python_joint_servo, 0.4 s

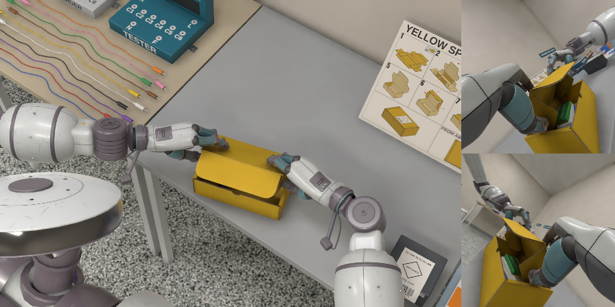R joints 56 47 -35 102 127 -50 -76, 672 -93 128, 17 70 -70, 6 70 71, 32, tips 21 22 153, 21 95 154, 9 54 90. L joints 59 63 -58 128 -5 -14 59, 627 80 129, 54 -47 -70, -42 57 -71, 35, tips 21 -20 153, 22 -96 155, 9 -55 93. Torso joints 450. Base. Camera -56 -478 1483, 44 32 -84, 59 -81 0
right.servo_j([0.978, 0.818, -0.615, 1.782, 2.208, -0.867, -1.318])
right.gripper.move(0.032)
right.move_thumb(0.021, 0.022, 0.153)
right.move_index(0.021, 0.095, 0.154)
right.move_middle(0.009, 0.054, 0.090)
left.servo_j([1.028, 1.099, -1.004, 2.241, -0.095, -0.242, 1.036])
left.gripper.move(0.035)
left.move_thumb(0.021, -0.020, 0.153)
left.move_index(0.022, -0.096, 0.155)
left.move_middle(0.009, -0.055, 0.093)
torso.move(0.450)
base.move(0.000, 0.000, 0.000)

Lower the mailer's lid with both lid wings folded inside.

right.servo_j([0.978, 0.817, -0.617, 1.781, 2.207, -0.869, -1.318])
right.gripper.move(0.024)
right.move_thumb(0.021, 0.027, 0.153)
right.move_index(0.022, 0.091, 0.154)
right.move_middle(0.009, 0.054, 0.084)
left.servo_j([1.001, 1.090, -0.982, 2.237, -0.118, -0.235, 1.037])
left.gripper.move(0.034)
left.move_thumb(0.022, -0.021, 0.153)
left.move_index(0.022, -0.097, 0.154)
left.move_middle(0.008, -0.054, 0.093)
